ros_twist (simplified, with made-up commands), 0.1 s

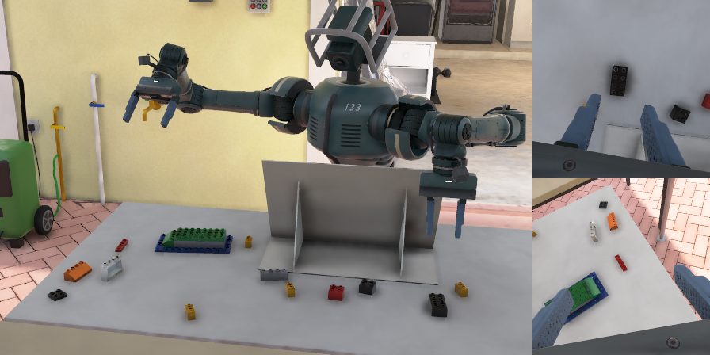R 567 -303 297, 68 17 -71, 25 -97 0, 110. L 485 521 183, 14 8 -99, 44 -90 -1, 45. Base. Camera 1697 1039 737, -73 -60 -33, -64 77 1

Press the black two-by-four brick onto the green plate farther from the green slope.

right_twist: {linear: {x: 0.000, y: 0.000, z: 0.000}, angular: {x: 0.00, y: 0.00, z: 0.00}}
right_gripper: {position: 0.110}
left_twist: {linear: {x: 0.003, y: 0.018, z: -0.228}, angular: {x: 0.00, y: -0.05, z: 0.24}}
left_gripper: {position: 0.045}
cmd_vel: {linear: {x: 0.000, y: 0.000}, angular: {z: 0.00}}
